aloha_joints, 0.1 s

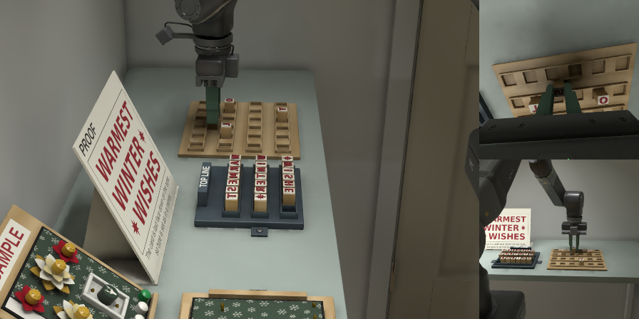R joints 20 59 70 0 50 -16, 595 -260 36, 0 0 -100, -6 -100 0, 17. Torso joints 485. Base. Camera 501 1077 597, 3 -90 -44, -100 -4 1
[0.343, 1.034, 1.226, 0.001, 0.880, -0.282, 0.15, 0.485, 0.000, 0.000, 0.000]

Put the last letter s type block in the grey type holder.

[0.343, 1.028, 1.227, 0.001, 0.886, -0.283, 0.09, 0.485, 0.000, 0.000, 0.000]
